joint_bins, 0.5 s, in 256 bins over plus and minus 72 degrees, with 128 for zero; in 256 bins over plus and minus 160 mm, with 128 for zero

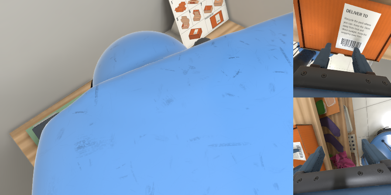R joints -5 -24 133 -2 -84 -115, 371 -199 81, 42 0 -91, -79 -50 -36, 94. L joints -35 30 76 -1 -107 -112, 509 -78 91, -2 3 -100, 55 -83 -4, 54. Torso joints 721. Base. Camera -120 257 890, 62 -12 -78, -21 -98 -1

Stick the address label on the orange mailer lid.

128 128 128 128 128 128 254 129 132 119 130 136 122 79 128 128 128 128
